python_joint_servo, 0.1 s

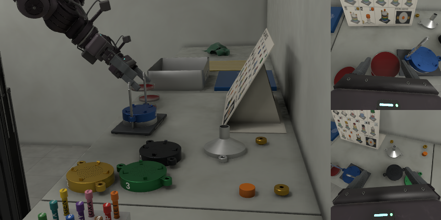R joints 67 101 -124 129 11 -21 -109, 376 -338 237, 70 12 -71, 17 -99 0, 110. L joints 18 43 -84 101 25 -35 -134, 414 61 103, 68 -31 -67, -41 -91 0, 87. Torso joints 929. Base. Camera 402 -1350 438, 6 95 -30, 100 -8 -5
right.servo_j([1.162, 1.768, -2.165, 2.260, 0.201, -0.374, -1.903])
right.gripper.move(0.110)
left.servo_j([0.318, 0.743, -1.468, 1.771, 0.444, -0.611, -2.339])
left.gripper.move(0.087)
torso.move(0.929)
base.move(0.000, 0.000, 0.000)

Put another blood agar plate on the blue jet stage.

right.servo_j([1.163, 1.767, -2.165, 2.258, 0.199, -0.374, -1.901])
left.servo_j([0.275, 0.683, -1.537, 1.814, 0.591, -0.663, -2.467])
left.gripper.move(0.085)
